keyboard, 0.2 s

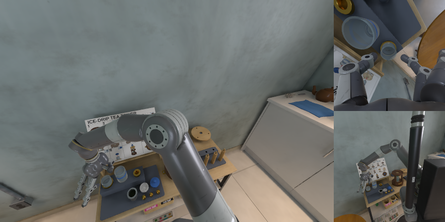R -348 673 315, -1 100 -2, -44 -3 -90, 63, tips 0 -44 176, 30 125 157, 0 42 178, -30 125 157. Base. Camera 810, 0 58 81, 100 0 0

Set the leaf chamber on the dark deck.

> f17 x1
